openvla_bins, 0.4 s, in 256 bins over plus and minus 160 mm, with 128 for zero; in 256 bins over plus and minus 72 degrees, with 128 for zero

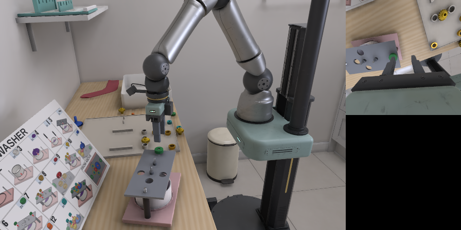R -43 63 863, 3 91 42, 23 -42 88, 44. Base. Camera 1372, -3 -91 -42

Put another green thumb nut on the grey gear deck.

135 109 201 128 121 125 101 128 128 128
